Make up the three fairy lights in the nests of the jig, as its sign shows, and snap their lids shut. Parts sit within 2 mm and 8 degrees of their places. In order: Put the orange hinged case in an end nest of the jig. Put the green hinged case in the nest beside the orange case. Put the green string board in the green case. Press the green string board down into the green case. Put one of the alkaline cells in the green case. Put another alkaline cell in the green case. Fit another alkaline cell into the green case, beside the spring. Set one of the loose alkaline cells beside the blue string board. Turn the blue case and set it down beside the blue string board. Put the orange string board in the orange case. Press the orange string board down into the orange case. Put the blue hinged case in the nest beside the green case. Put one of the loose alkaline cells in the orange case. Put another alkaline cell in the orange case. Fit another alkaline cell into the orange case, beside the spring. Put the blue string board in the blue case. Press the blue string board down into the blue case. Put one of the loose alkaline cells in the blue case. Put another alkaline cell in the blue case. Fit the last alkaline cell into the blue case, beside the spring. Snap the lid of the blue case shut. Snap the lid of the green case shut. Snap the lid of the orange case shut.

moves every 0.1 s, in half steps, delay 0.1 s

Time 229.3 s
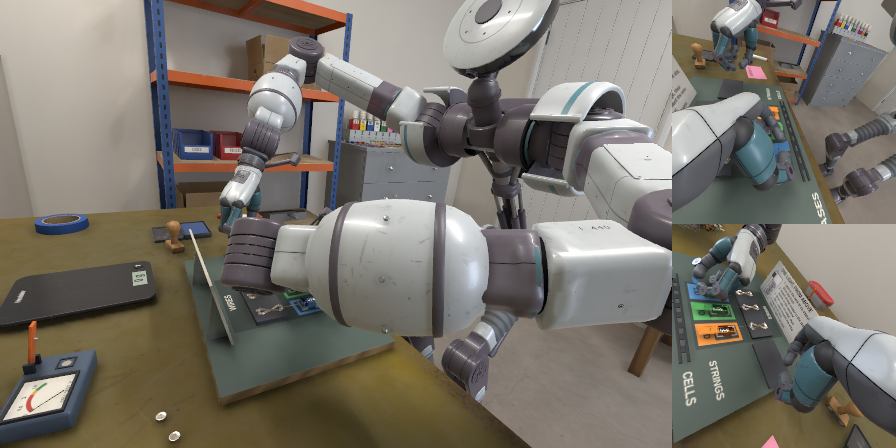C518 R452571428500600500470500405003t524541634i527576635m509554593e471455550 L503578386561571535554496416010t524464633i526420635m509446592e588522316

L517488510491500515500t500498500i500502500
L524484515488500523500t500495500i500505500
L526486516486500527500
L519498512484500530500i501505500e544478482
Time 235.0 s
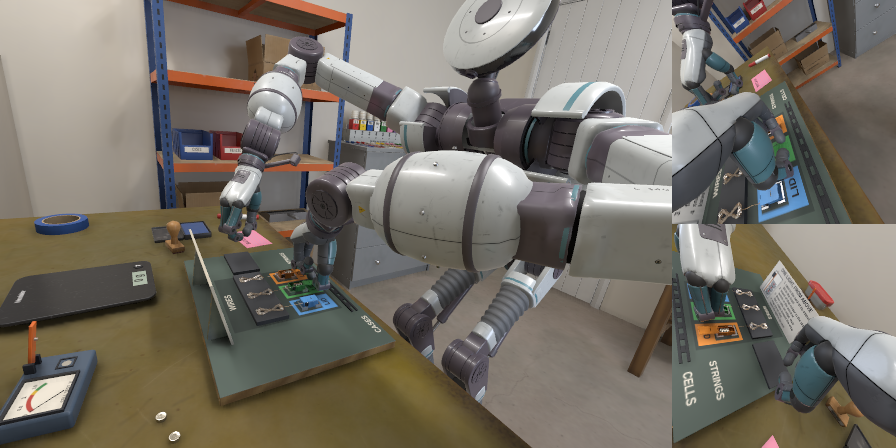C518 R452571428500600500470500405003t524541634i527576635m509554593e471455550 L496581399502600501555500416002t524460633i527428635m508446588e598514311

Lm500500497
L500500500503500495500m500499497
L498498499509500485500e481500507
L495496497517500468500
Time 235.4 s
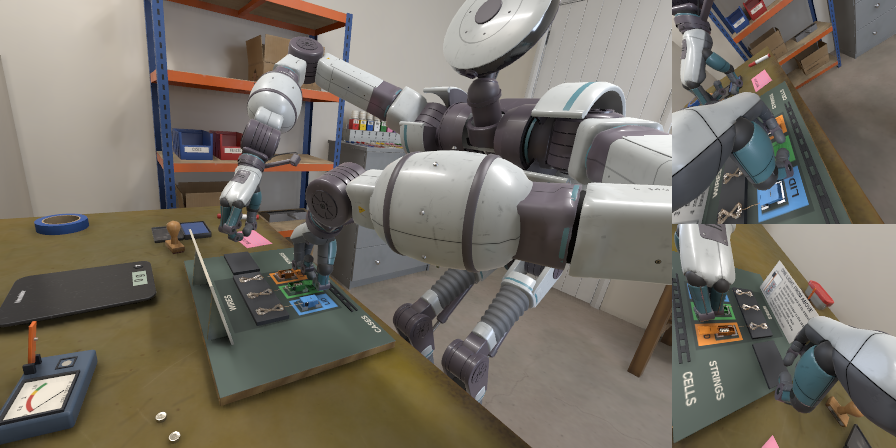C518 R452571428500600500470500405003t524541634i527576635m509554593e471455550 L496581399505600503555500416002t524460633i527428635m508446584e597514311

L491494495527500448500
L488494493534500437500e432532531
L485494493539500432500e425538538
L487494494534500441500e436536536
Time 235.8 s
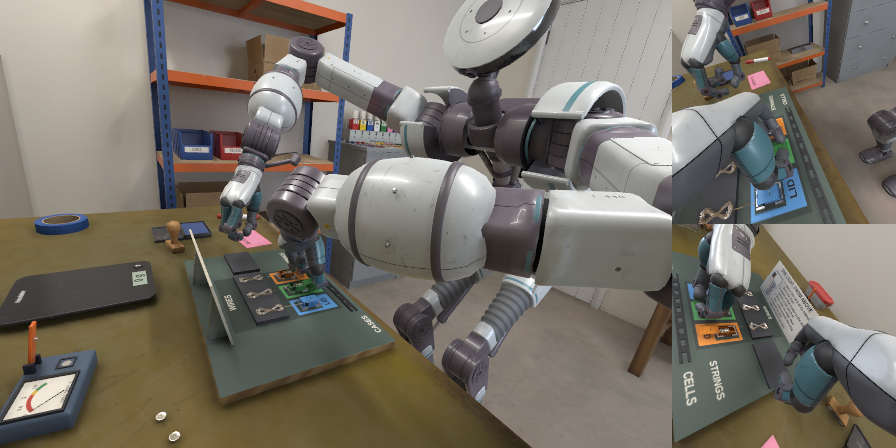C518 R452571428500600500470500405003t524541634i527576635m509554593e471455550 L496579399539590522554497416002t524460633i527428635m508445583e585520317

L491496495524500456500e452530529
L497498498514500473500t500499499i500501499e470518519
L498500499t500501500i500499500
L500502500502500497500
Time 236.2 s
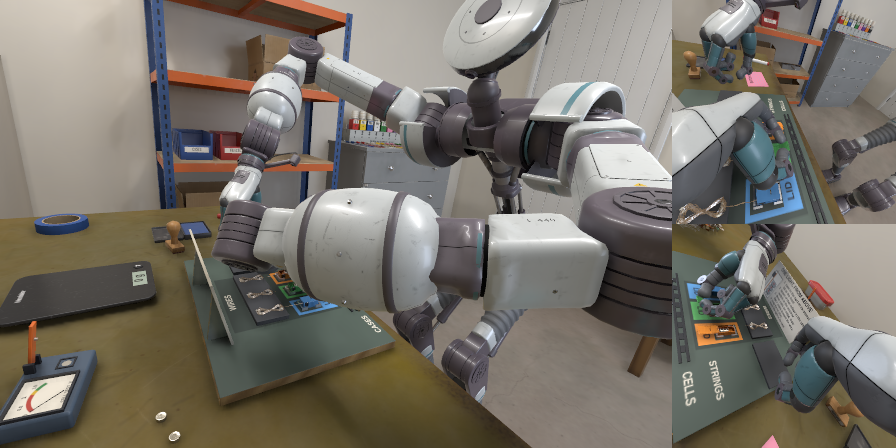C518 R452571428500600500470500405003t524541634i527576635m509554593e471455550 L496577399561571535553496415002t524460633i527428635m508445583e579524321

Lt500501500
L500500500t500502500i500498500
Lt500502500
Lt500505500i499494500m500500501
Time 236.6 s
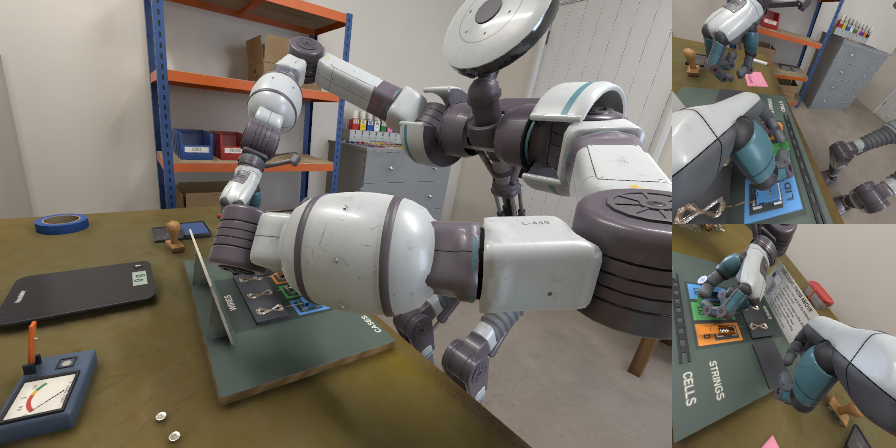C518 R452571428500600500470500405003t524541634i527576635m509554593e471455550 L496577399561571535553497415004t524461633i527427635m508445583e579524321

Lt500503500i499493500m500500505
Lt500501500i499495500m500500507
Lm500500507
hold
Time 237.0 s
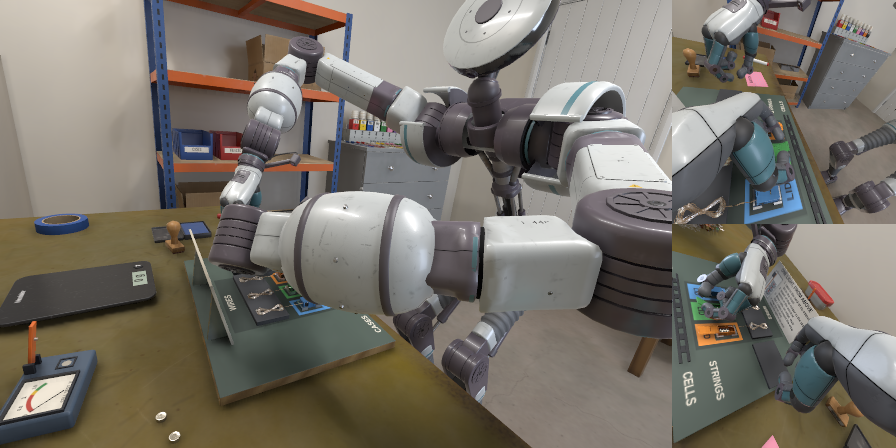C518 R452571428500600500470500405003t524541634i527576635m509554593e471455550 L496577399561571535553496415010t524464633i526420635m508446589e579524321

Lm500500503
hold
hold
L509494505496500507500
L519488512491500515500t500499500i500502500
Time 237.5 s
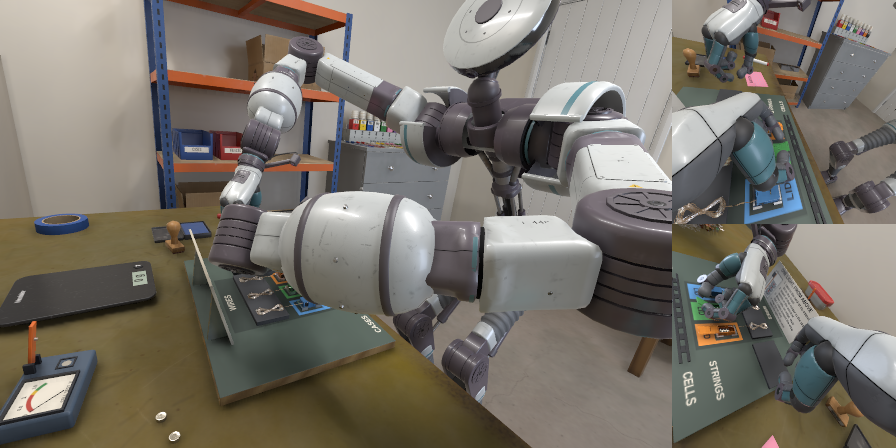C518 R452571428500600500470500405003t524541634i527576635m509554593e471455550 L496577399561571535553496415010t524464633i526420635m508446593e579524321

L524484515486500522500t501495500i501505500
L524488515485500528500
L517498510484500530500i500505500e537474478
L512510507484500530500t500498500i500505500e532476482
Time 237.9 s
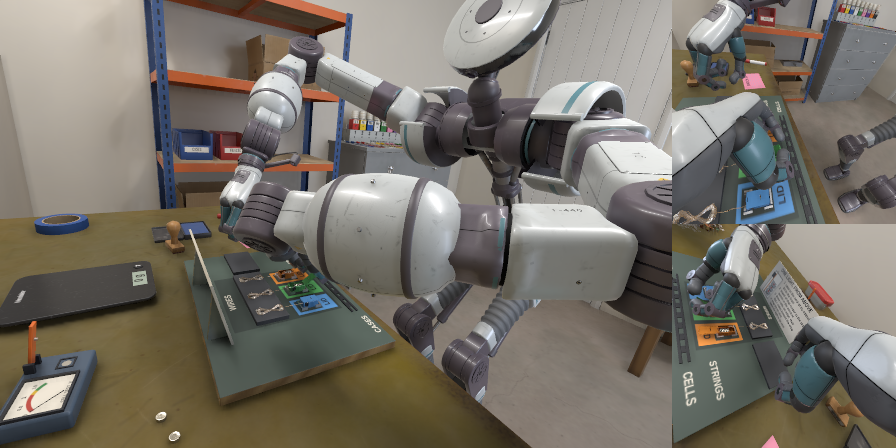C518 R452571428500600500470500405003t524541634i527576635m509554593e471455550 L500576401548583527553497416004t524459633i527424635m508446593e587519316

L503512502485500528500t500498500i501505500
L497506498486500527500t500497500i501505500
L490492494484500530500t500497500i501505500
L483478490481500535500t499501500i500505500
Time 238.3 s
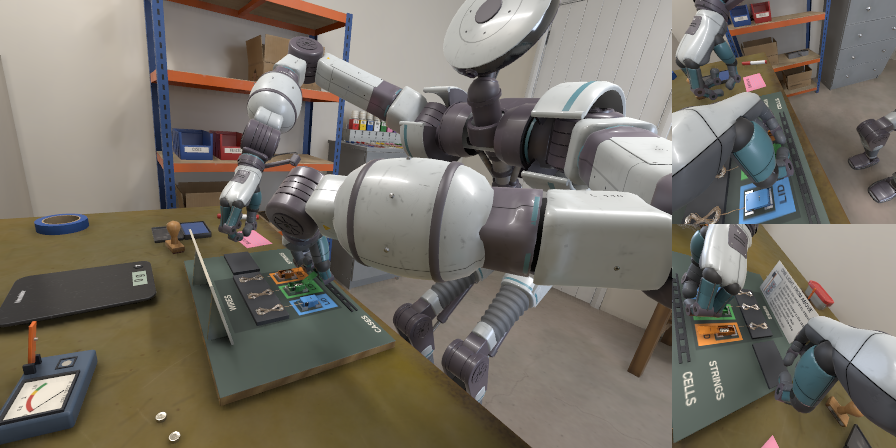C518 R452571428500600500470500405003t524541634i527576635m509554593e471455550 L499578401531594518554498416000t525457633i528430636m508446593e592516314

L478474486478500540500t500499499i500502499e524464487
L474476484478500540500t501494497i501505497m500500497e521464489
L473486483482500529500t500499500i500501500m500500501
L469496481490500517500t500497501i500501501m500500501
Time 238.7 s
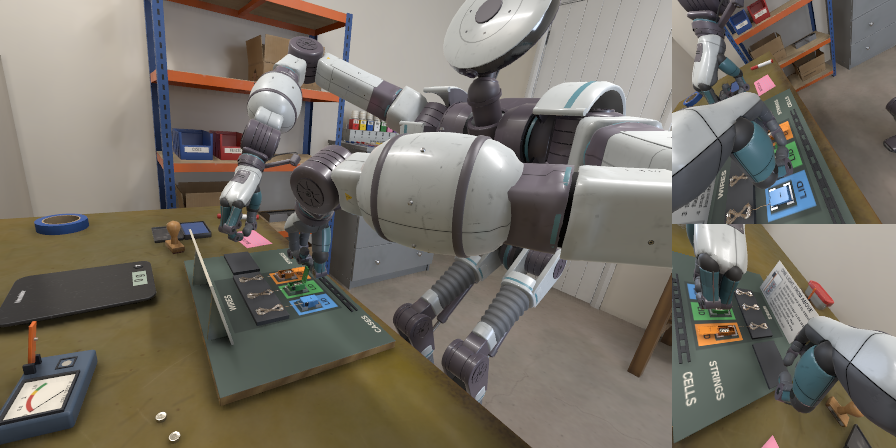C518 R452571428500600500470500405003t524541634i527576635m509554593e471455550 L494573398504600503554500416000t525454632i528435634m508446591e596509311

L468512483t499497502
L468522483
L478526486t500495500
L485526491t501496497i501505497m500500499
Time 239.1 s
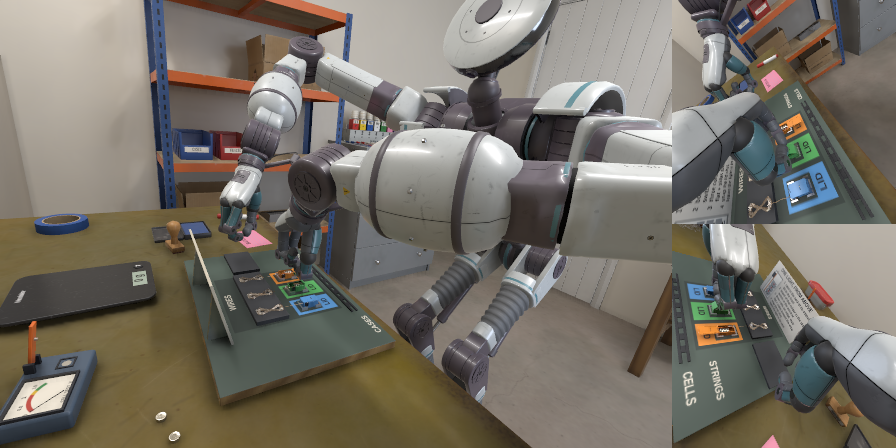C518 R452571428500600500470500405003t524541634i527576635m509554593e471455550 L487576394500600500554500416000t524452634i528434636m508446593e593512312

L493522496t502491494i502510494m500501496
L498520499t502487492i503514492
L500518500m500500496
L500520500m500500496e500502500
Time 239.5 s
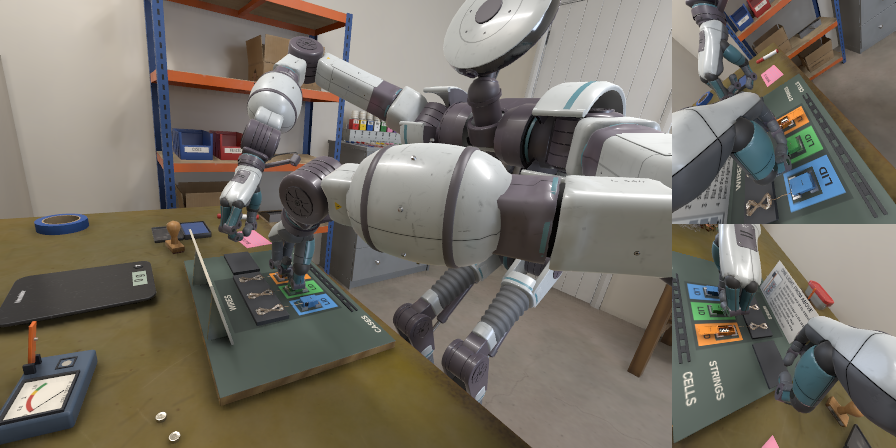C518 R452571428500600500470500405003t524541634i527576635m509554593e471455550 L486580393500600500554500416000t524451633i528437634m509447589e593514313

Lm500500496
Li502511494m500500496
L501516498500500500500m500500496
Lm500500496
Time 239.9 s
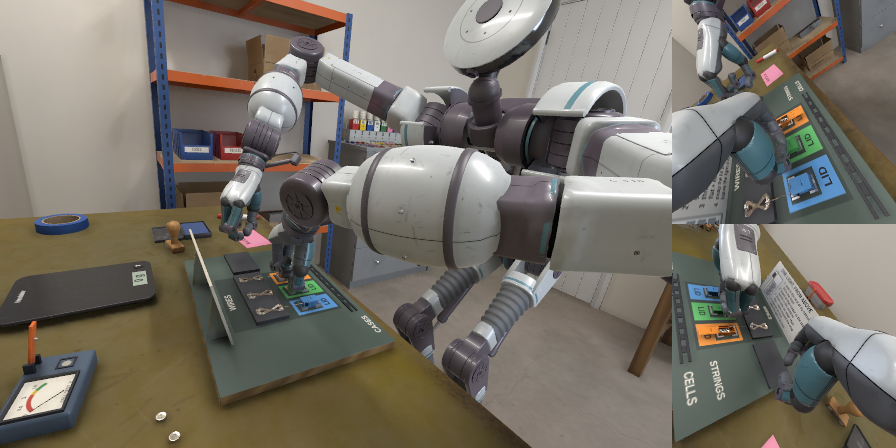C518 R452571428500600500470500405003t524541634i527576635m509554593e471455550 L486580393500600500554500416000t524451632i529437634m509446584e593513313

L503514499m500500496
L503506499t502489495i501509495m500500498
L503490502t501498498i500501498m500500504
L505474515t500508500i498489501m500500510
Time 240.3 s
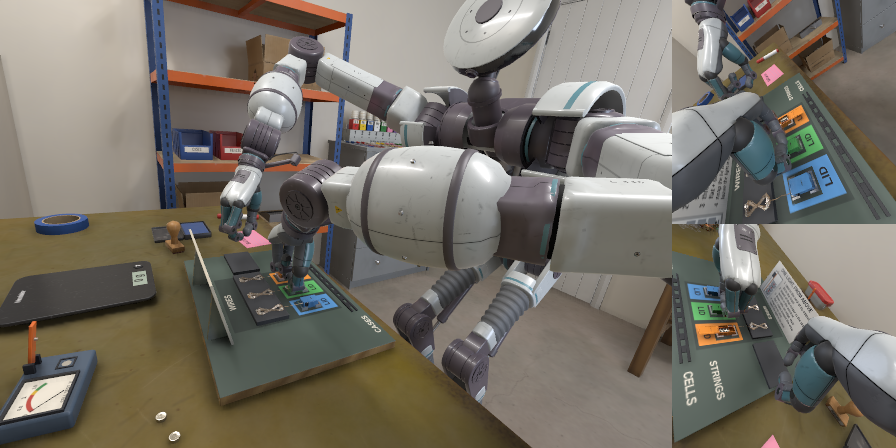C518 R452571428500600500470500405003t524541634i527576635m509554593e471455550 L486580393500600500554500416000t524450632i529437634m509446580e593513313

L506464539501500498500t500513501i498484501m500499511
L511468566m500499508e471478508
L515478587500500496500
L515494579500498496500
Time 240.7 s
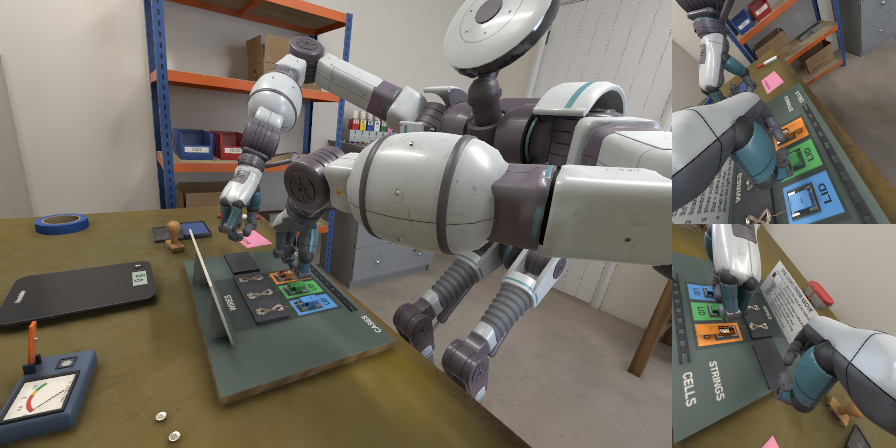C518 R452571428500600500470500405003t524541634i527576635m509554593e471455550 L487574403501600500554500416008t524462633i527421635m509446592e588509314

L510512553502500497500
L504520524
hold
hold
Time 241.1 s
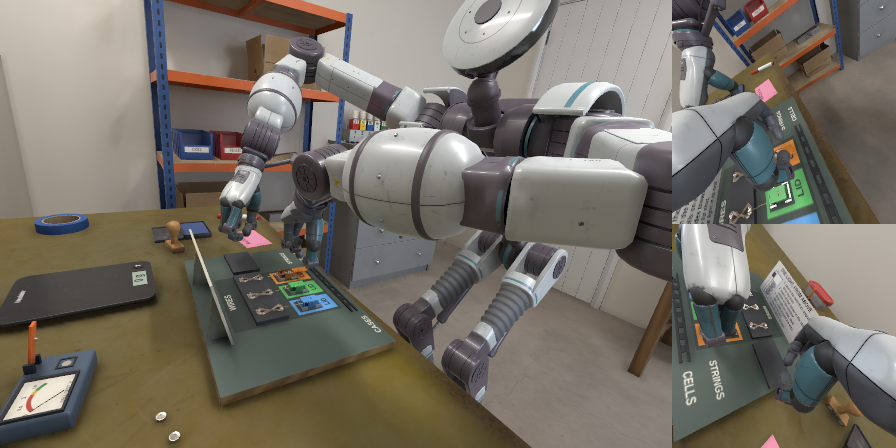C518 R452571428500600500470500405003t524541634i527576635m509554593e471455550 L489576412503600501554499416010t524463633i526420635m509446593e584511316

hold
hold
L498512499
L498522499
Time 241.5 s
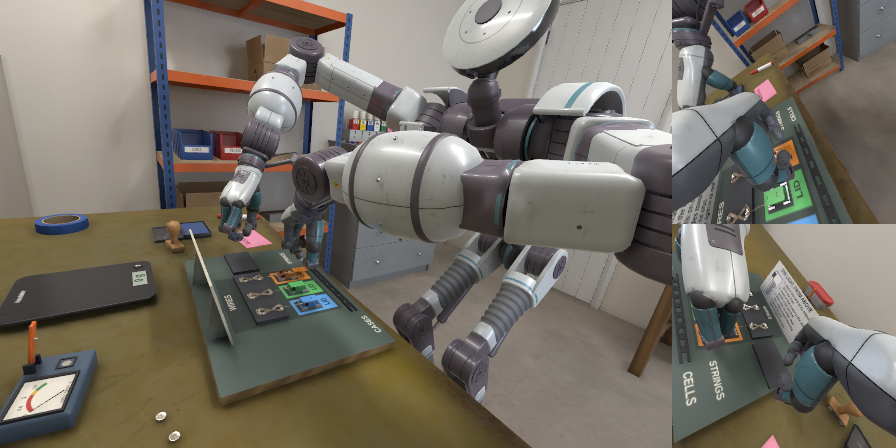C518 R452571428500600500470500405003t524541634i527576635m509554593e471455550 L489577412503600501554500416010t524463633i526420635m509446593e585511316

L500526500
L501520498
L501512498
hold
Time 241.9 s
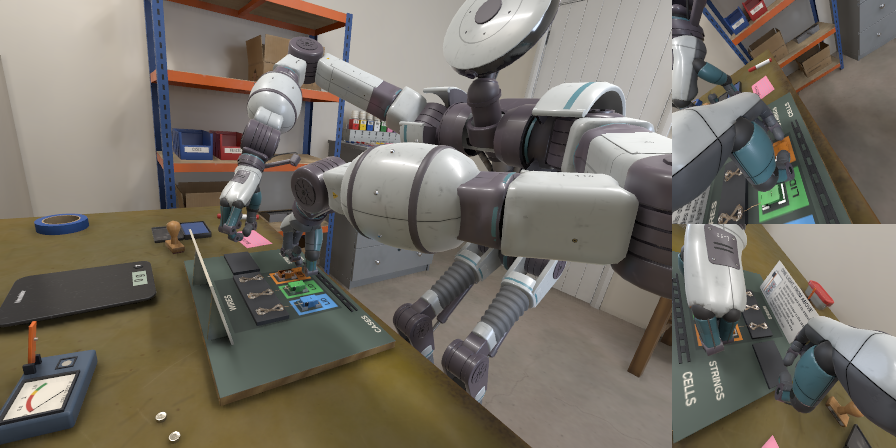C518 R452571428500600500470500405003t524541634i527576635m509554593e471455550 L489581412503600501554500416010t524463633i526420635m509446593e585514316

hold
Lt500497500i500501500
Lt500494500i500504500
hold
Li500505500
Lt500498500i500505500
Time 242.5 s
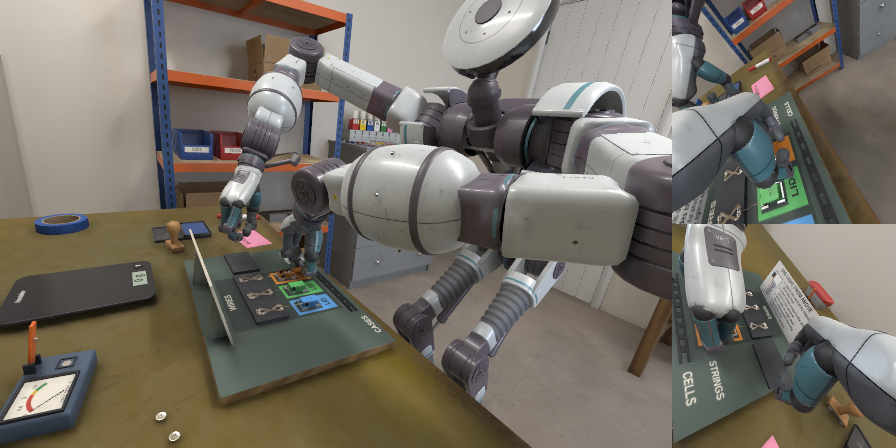C518 R452571428500600500470500405003t524541634i527576635m509554593e471455550 L489581412503600501554500416003t524458633i526424635m509446593e585514316

Lt500498500
Lt500502500i500501500
Lt500499498i500502499m500500497
Lm500501496
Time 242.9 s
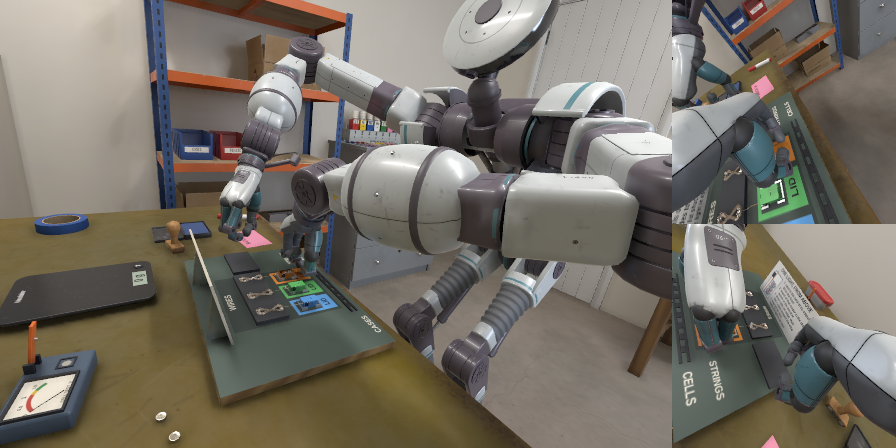C518 R452571428500600500470500405003t524541634i527576635m509554593e471455550 L489581412503600501554500416002t524458634i527426636m509446593e585514316

Lt501497499i501503499
Lm500500496
Lm500500496
Lt500497499m500500496
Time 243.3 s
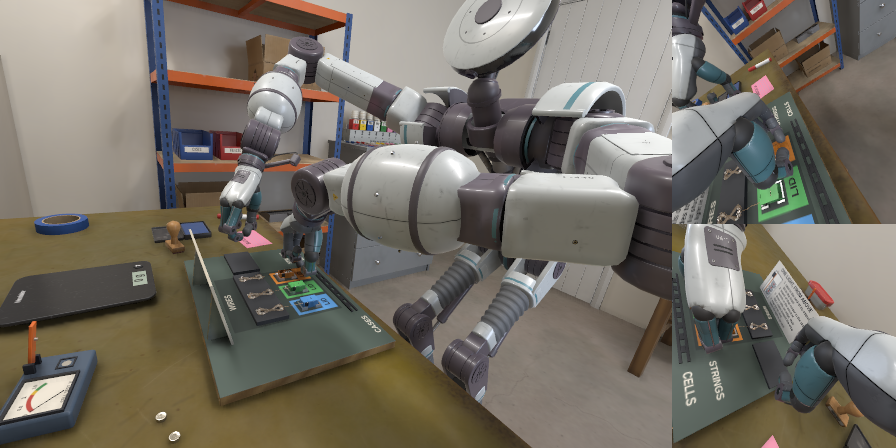C518 R452571428500600500470500405003t524541634i527576635m509554593e471455550 L489581412503600501554500416001t524458633i527427636m509446588e585514316

Lm500500497
L498500499504498493500e493496503
L497498498510498483500e486502508
L493494496519500465500
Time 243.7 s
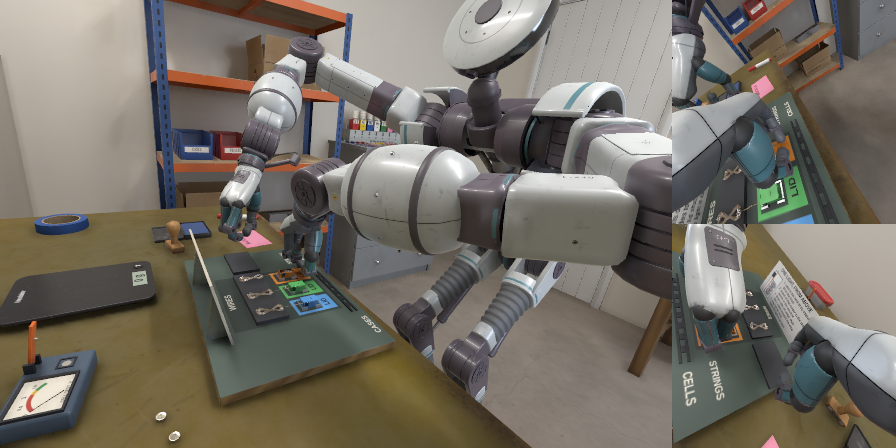C518 R452571428500600500470500405003t524541634i527576635m509554593e471455550 L489581412506600503555499416001t524458633i527427636m509446584e584514317

L491494495530500448500
L489494495537500436500e445544536
L487492494539500432500e442548542
L487492494533500443500e451538538
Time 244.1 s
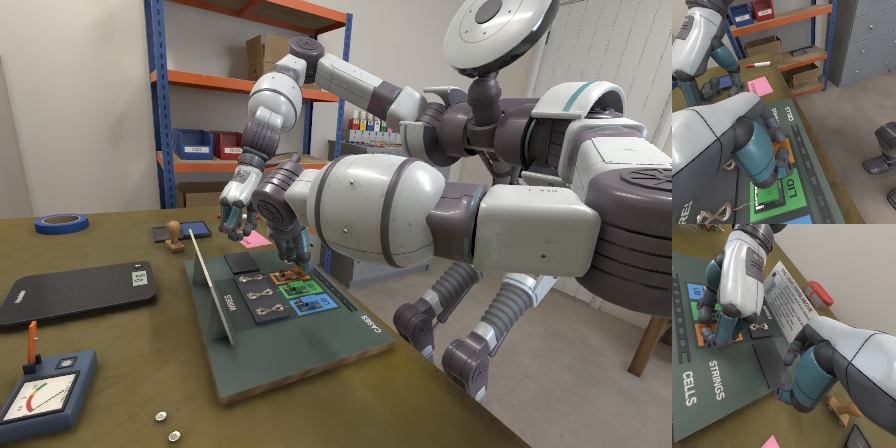C518 R452571428500600500470500405003t524541634i527576635m509554593e471455550 L489579412541588524554497416001t524458634i527427635m509446584e574522323

L491498495522500460500m500499499
L495498497511500479500t500499499i500501499
L500502500504500490500t500501500i500499500m500501500
Lm500501501
